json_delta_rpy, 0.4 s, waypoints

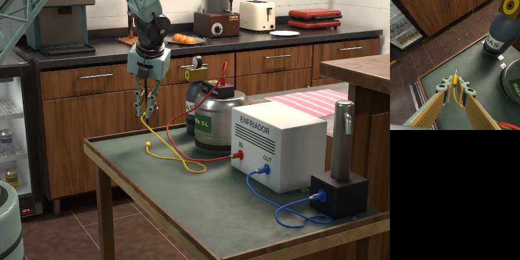R 701 739 133, 6 41 -91, 76 -61 -22, 14. Camera -11 -1033 651, 43 85 -30, 89 -46 -1

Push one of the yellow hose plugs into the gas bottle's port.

{"arm": {"position": {"x": 50.6, "y": 36.6, "z": 72.2}, "rotation": {"roll": -8.7, "pitch": -0.9, "yaw": -24.5}, "grip": 0.00}}
